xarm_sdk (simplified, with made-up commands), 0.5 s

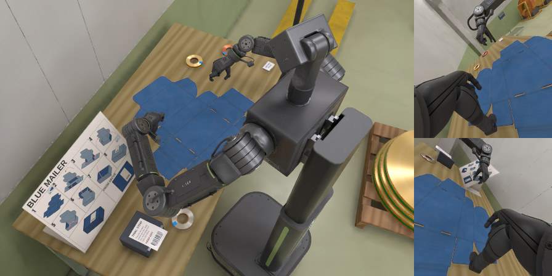R 502 -191 130, 8 20 -98, 38 90 21, 37, tips 13 4 98, 13 71 95, 5 37 63, -8 33 56, -18 33 51. L 506 164 129, 7 -19 -98, -35 91 -21, 37, tips 13 -4 98, 13 -71 95, 5 -36 63, -9 -34 56, -18 -33 51. Base. Camera -200 662 1328, 37 -41 -83, -74 -68 1
right.set_servo_cartesian([501.7, -190.6, 130.4, 167.8, -0.1, 157.2])
right.set_gripper_position(389)
right.move_thumb(13.1, 4.1, 98.5)
right.move_index(13.0, 70.7, 95.2)
right.move_middle(5.4, 36.5, 62.9)
right.move_ring(-8.3, 33.5, 55.7)
right.move_little(-18.1, 32.8, 50.6)
left.set_servo_cartesian([506.3, 164.5, 129.1, -168.1, -0.4, -158.9])
left.set_gripper_position(390)
left.move_thumb(13.1, -4.0, 98.5)
left.move_index(13.0, -70.7, 95.1)
left.move_middle(5.4, -36.4, 62.9)
left.move_ring(-8.7, -33.7, 55.9)
left.move_little(-18.1, -32.8, 50.7)
base.move(0.0, 0.0, 0.0)

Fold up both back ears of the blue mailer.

right.set_servo_cartesian([530.5, -190.8, 70.9, 167.9, 0.1, 157.2])
right.set_gripper_position(178)
right.move_thumb(13.0, 22.2, 90.7)
right.move_index(14.0, 57.1, 90.6)
right.move_middle(5.5, 36.6, 59.7)
right.move_ring(-8.3, 33.6, 53.2)
right.move_little(-17.2, 32.8, 48.4)
left.set_servo_cartesian([536.2, 163.8, 70.6, -168.2, -0.2, -158.9])
left.set_gripper_position(179)
left.move_thumb(14.0, -22.2, 91.7)
left.move_index(14.5, -57.1, 91.6)
left.move_middle(5.5, -36.5, 59.6)
left.move_ring(-8.7, -33.7, 53.6)
left.move_little(-17.3, -32.9, 48.5)
base.move(-0.2, 0.2, 0.0)
